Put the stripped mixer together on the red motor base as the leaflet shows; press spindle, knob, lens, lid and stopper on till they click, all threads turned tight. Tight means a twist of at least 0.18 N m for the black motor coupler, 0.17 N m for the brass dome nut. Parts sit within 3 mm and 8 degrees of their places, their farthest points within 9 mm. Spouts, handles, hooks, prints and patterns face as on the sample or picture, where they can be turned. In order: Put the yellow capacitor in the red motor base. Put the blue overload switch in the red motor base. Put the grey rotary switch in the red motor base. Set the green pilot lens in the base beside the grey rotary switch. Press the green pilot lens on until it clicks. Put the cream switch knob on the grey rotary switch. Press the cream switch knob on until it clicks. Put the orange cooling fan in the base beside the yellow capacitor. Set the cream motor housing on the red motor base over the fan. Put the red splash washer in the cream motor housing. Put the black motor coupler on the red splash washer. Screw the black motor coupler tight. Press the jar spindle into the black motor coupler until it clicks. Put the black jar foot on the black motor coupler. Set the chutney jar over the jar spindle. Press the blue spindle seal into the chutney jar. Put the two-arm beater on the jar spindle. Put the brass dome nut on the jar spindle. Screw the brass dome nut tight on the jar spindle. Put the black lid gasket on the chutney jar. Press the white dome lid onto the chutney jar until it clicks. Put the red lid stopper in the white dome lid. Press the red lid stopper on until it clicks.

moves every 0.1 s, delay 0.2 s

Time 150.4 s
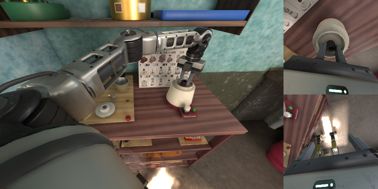C542 R584550268500600500574500433110e612506202 L560578358500600500560500420029e491526336 E542542

L500500500500531500500
hold
hold
hold
L500500500500500500490
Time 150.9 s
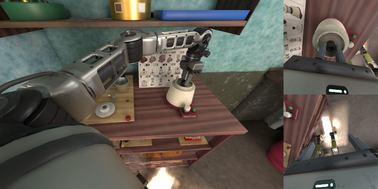C542 R584550268500600500574500433110e612506202 L560578358500600500518500402029e491527336 E542542

L500501500500500500490
L500501500500500500490
hold
L500501500500503500500
L500501500500509500500
L500501500500511500500
hold
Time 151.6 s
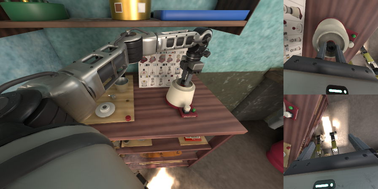C542 R584551268500600500574500433110e612506202 L560578358500600500514500401028e491527336 E542542

hold
hold
L500501500500502500513
hold
hold
hold
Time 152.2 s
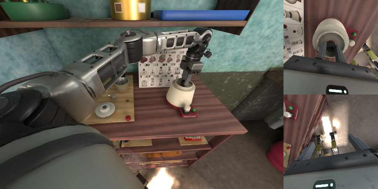C542 R584551268500600500574500433110e612506202 L560578358500600500508500400041e491527336 E542542

L500496500
L500492500
L495486501500501499500
L487481501500502497500
L475485503500504494495
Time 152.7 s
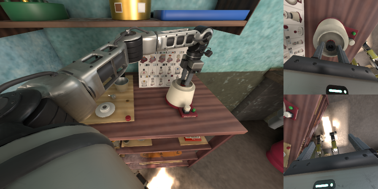C542 R584551268500600500574500433110e612506202 L559575358500600500507500400041e490525336 E542542

L463495504500507491500
L454507504500508490500
L452516503500508489500
L452521503499509489500e432513500
L452523503498509490500
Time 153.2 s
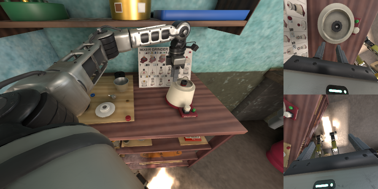C542 R584550268500600500574500433110e612506202 L540574360516599500495501400036e461528342 E542542

L452521503498509489500
L451517503498509489500
L448514504498509489500
L447511504497509488500
L446509503497509488500
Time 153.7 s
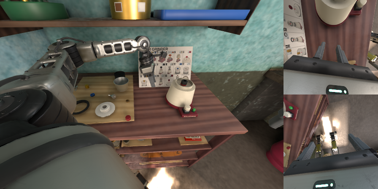C542 R584550268500600500574500433110e612506202 L513584362535593493479500402036e429534335 E542542

L446509503496509489500
L446509503496510489500
L446509503496510488500
L446509502495510488500
L445509502495510489500
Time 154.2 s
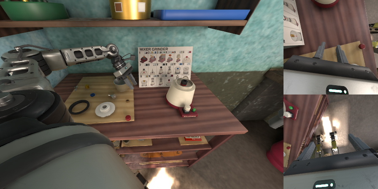C542 R584550268500600500574500433110e612506202 L484589363553582479463500407036e408535321 E542542

L447510502495510490500
L450511502495509490500
L460511501496508492500
L473510501497505495500
L486507500498503498500
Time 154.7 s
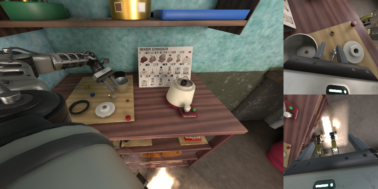C542 R584550268500600500574500433110e612506202 L458594365562569463449500414036e406535318 E542542

L495504500
hold
hold
hold
L500503498500499500500
L500507496500498500500
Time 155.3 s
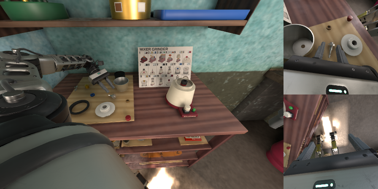C542 R584550268500600500574500433110e612506202 L454596365563567460446500416036e407536319 E542542

L500514495500498500500
L501519496500498500500
L501520498
L500517499
L500511500
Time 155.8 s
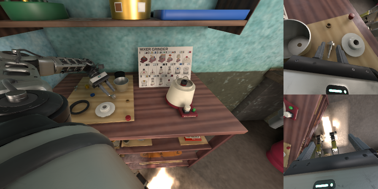C542 R584550268500600500574500433110e612506202 L454602363564567462449500414036e407536319 E542542

L500506500
L500503500
hold
hold
L500500500500500500464
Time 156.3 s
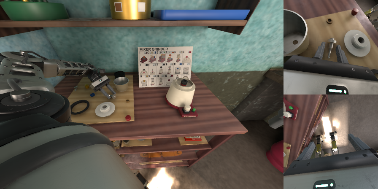C542 R584550268500600500574500433110e612506202 L454607363564567462449500414036e408537320 E542542

hold
hold
hold
hold
hold
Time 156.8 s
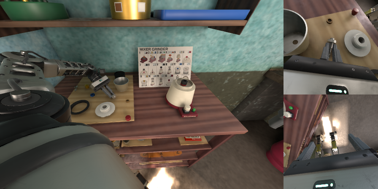C542 R584550268500600500574500433110e612506202 L454607363564567462449500414012e408537320 E542542

L500495500
L501489500
L505482499502502502500
L510477498503504505500
L519479498506507508500
L525484497508509511500
L530489497509511512500
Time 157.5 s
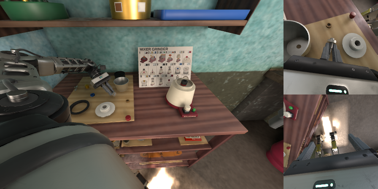C542 R584550268500600500574500433110e612506202 L457599362559571462446500416012e406535318 E542542

L531492498510511512500
L530494498510511512500
L530493497511511512500
L531493497511511511500
L531493498512511510500e519498517
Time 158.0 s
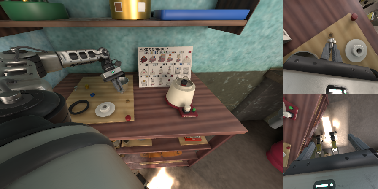C542 R584550268500600500574500433110e612506202 L475593361531590468429500430012e411536323 E542542

L531492499512511510500e521496517
L531492499513511510500e524497518
L531491499513511509500e525499517
L531488500514511508500e527497517
L531487499514511508500e529494514
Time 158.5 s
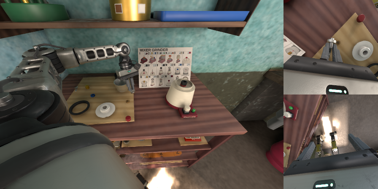C542 R584551268500600500574500433110e612507202 L490590360511598485417500444012e423536332 E542542

L532486499514511507500
L532486500514511507500
L533485501515511506500
L533485500515511505500
L533485500515511505500
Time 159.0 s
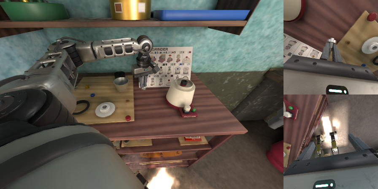C542 R584550268500600500574500433110e612506202 L506583360496599510407500463012e440532339 E542542

L533485500515511504500
L534484500516511504500
L534484500516512503500
L535484500516512502500
L535484500516511501500
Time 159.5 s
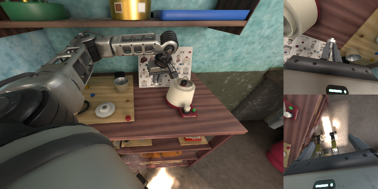C542 R584550268500600500574500433110e612506202 L524575360493592539402500483012e458528342 E542542

L535484500516511501500
L535484499516511500500
L536486499516511500500
L536489499516511499500
L535492499516511498500
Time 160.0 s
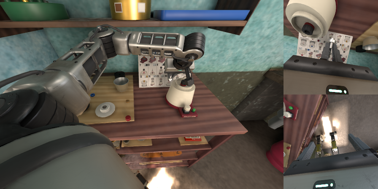C542 R584550268500600500574500433110e612506202 L543566360502576565400500503012e473524341 E542542

L530497499514510498500
L524501499510508498500
L514505499506505499500
L505505500
L501504500
